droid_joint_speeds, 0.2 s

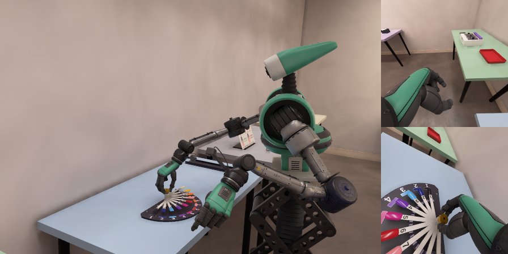R joints 64 19 -82 78 52 -46 18, 533 57 74, -1 0 -100, 70 71 0, 20, tips 14 29 124, 25 64 126, 7 65 125, -10 42 57, -22 41 52. L joints -39 21 58 135 24 -74 84, 261 582 220, 54 1 -84, 5 -100 2, 21, tips 15 -22 124, 15 -72 125, 7 -44 74, -9 -40 66, -21 -39 60. Torso joints 292. Base. Camera 65 1428 677, 25 -95 -20, -96 -27 4

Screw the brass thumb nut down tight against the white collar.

[-0.29, -0.26, 0.19, 0.21, -1.56, -1.05, 2.39, 0.95, 0.000, 0.000, 0.000, 0.000, 0.000, 0.000, 0.000, 0.000, 0.000, 0.000, 0.000, 0.000, 0.000, 0.000, 0.000, 0.00, 0.00, 0.00, 0.00, 0.00, 0.00, 0.00, 0.77, 0.000, 0.000, 0.000, 0.000, 0.000, 0.000, 0.000, 0.000, 0.000, 0.000, 0.000, 0.000, 0.000, 0.000, 0.000, 0.000, 0.000, 0.000, 0.00]
